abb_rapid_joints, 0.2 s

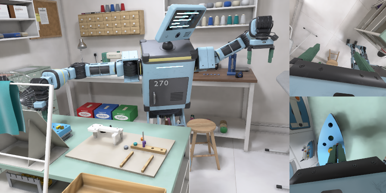R joints 94 92 -75 68 92 -88 75, 332 -740 975, 0 0 -100, -99 17 0, 5. L joints 39 112 9 107 120 -108 20, 315 485 1226, 0 0 -100, 0 -100 0, 110. Torso joints 453. Base. Camera 1521 -241 1460, -95 5 -31, 7 100 -5
T_ROB_R: MoveAbsJ [94.0,92.4,-75.4,67.8,91.8,-88.0,75.2], vmax, fine, tool0;
T_ROB_R: g_MoveTo 5.0;
T_ROB_L: MoveAbsJ [39.1,112.4,8.6,106.9,119.9,-108.1,20.0], vmax, fine, tool0;
T_ROB_L: g_MoveTo 110.0;
Set_torso [452.6];
Set_base [0.0,0.0,0.0];

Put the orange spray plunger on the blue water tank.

T_ROB_R: g_MoveTo 20.0;
